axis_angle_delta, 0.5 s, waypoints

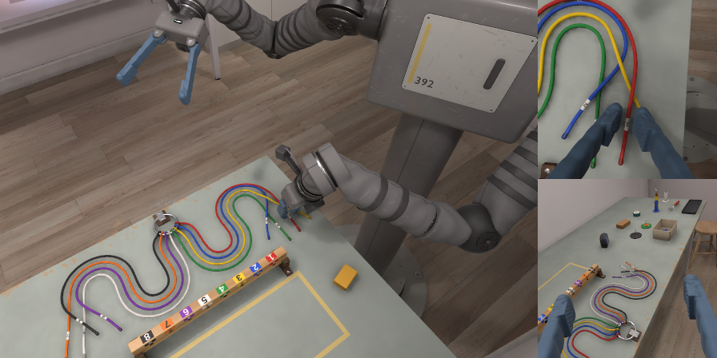R 335 -530 313, 92 4 -39, 6 -100 3, 124. L 305 -240 28, -15 -33 -93, -83 55 -6, 13. Camera 794 -58 802, -56 -27 -78, -43 90 0

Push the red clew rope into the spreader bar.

right position: 0.0 0.0 0.0
left position: 0.1 0.0 -1.3; rotation: -0.01 -0.17 0.99 0.7; gripper: 0.0
